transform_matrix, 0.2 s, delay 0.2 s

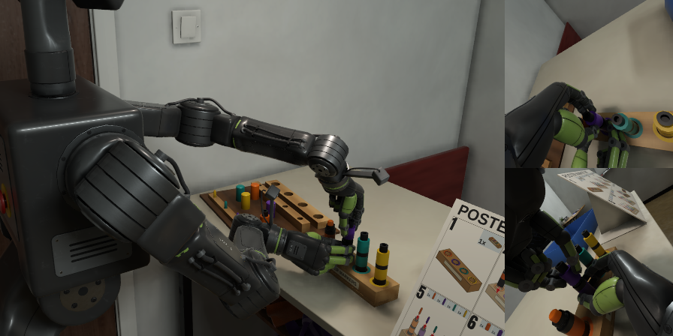R 592 -39 821, 96 -7 -28, -8 -100 -1, 17, tips 16 30 124, 24 62 125, 6 62 125, -10 43 56, -22 41 51. L 597 -38 871, 1 0 -100, -91 -42 0, 17, tips 15 -30 124, 24 -64 125, 6 -61 125, -10 -40 62, -21 -39 56. Base. Camera -164 -784 1405, 53 77 -36, 83 -56 2
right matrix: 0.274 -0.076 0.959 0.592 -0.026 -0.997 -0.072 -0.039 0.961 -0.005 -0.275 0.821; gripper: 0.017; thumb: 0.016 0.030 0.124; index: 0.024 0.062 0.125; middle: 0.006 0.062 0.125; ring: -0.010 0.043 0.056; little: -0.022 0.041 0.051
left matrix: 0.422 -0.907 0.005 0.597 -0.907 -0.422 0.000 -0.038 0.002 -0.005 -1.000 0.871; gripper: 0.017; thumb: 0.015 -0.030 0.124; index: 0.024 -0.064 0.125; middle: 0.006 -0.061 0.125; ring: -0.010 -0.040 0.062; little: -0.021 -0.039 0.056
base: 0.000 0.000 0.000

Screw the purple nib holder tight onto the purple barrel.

right matrix: 0.273 -0.076 0.959 0.591 -0.025 -0.997 -0.072 -0.038 0.962 -0.004 -0.274 0.821; gripper: 0.003; thumb: 0.018 0.060 0.111; index: 0.022 0.049 0.120; middle: 0.006 0.049 0.119; ring: -0.011 0.044 0.055; little: -0.021 0.041 0.051
left matrix: -0.367 -0.930 -0.003 0.598 -0.930 0.367 0.000 -0.035 0.001 0.003 -1.000 0.869; gripper: 0.002; thumb: 0.016 -0.046 0.119; index: 0.023 -0.055 0.123; middle: 0.005 -0.053 0.122; ring: -0.009 -0.040 0.058; little: -0.021 -0.040 0.053
